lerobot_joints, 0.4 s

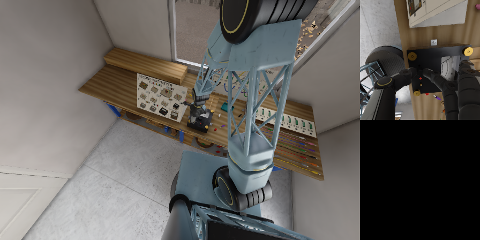R joints -28 29 -3 134 1 15 43, 479 192 876, 3 -1 -100, 95 -31 3, 12, tips 0 -20 176, 30 105 172, 0 16 178, -30 100 175. Torso joints 528. Base. Camera 5 216 1662, 48 10 -87, 20 -98 0
{"j1.pos": -28.1, "j2.pos": 29.3, "j3.pos": -3.1, "j4.pos": 134.2, "j5.pos": 1.2, "j6.pos": 15.2, "j7.pos": 42.6, "grip.pos": 8, "thumb_x.pos": 0.0, "thumb_y.pos": -20.2, "thumb_z.pos": 175.6, "index_x.pos": 30.3, "index_y.pos": 104.9, "index_z.pos": 172.3, "middle_x.pos": 0.0, "middle_y.pos": 15.6, "middle_z.pos": 177.6, "ring_x.pos": -30.3, "ring_y.pos": 99.9, "ring_z.pos": 174.6, "t1.pos": 527.6, "forward.pos": 0.0, "left.pos": 0.0, "turn_left.pos": 0.0}

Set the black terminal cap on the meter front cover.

{"j1.pos": -29.2, "j2.pos": 30.2, "j3.pos": -4.0, "j4.pos": 134.3, "j5.pos": 0.9, "j6.pos": 13.9, "j7.pos": 43.3, "grip.pos": 0, "thumb_x.pos": 0.0, "thumb_y.pos": -11.1, "thumb_z.pos": 172.2, "index_x.pos": 30.3, "index_y.pos": 108.4, "index_z.pos": 169.7, "middle_x.pos": 0.0, "middle_y.pos": 1.1, "middle_z.pos": 171.6, "ring_x.pos": -30.3, "ring_y.pos": 99.5, "ring_z.pos": 174.8, "t1.pos": 527.6, "forward.pos": 0.1, "left.pos": 0.0, "turn_left.pos": 0.0}
